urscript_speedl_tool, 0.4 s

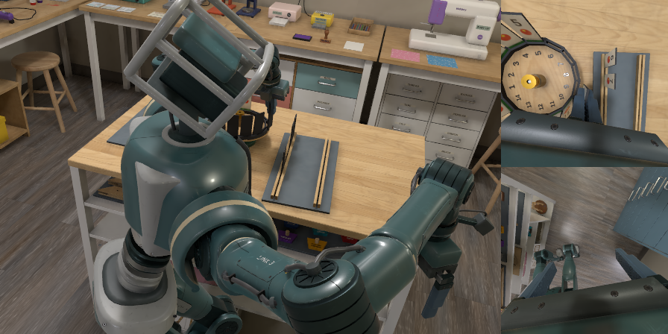R 311 582 550, 0 100 0, 29 0 -96, 110. L 119 688 1384, 14 95 28, 91 -1 -42, 3. Base. Camera 835, 4 55 83, 100 -7 0

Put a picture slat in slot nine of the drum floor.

speedl(in_tool([0.000, 0.000, 0.000, 0.00, 0.00, 0.00]), a=5) # right
rq_move(0) # right
speedl(in_tool([-0.001, -0.036, 0.017, 0.07, -0.02, 0.02]), a=5) # left
rq_move(255) # left
set_base([0.000, 0.000, 0.000])
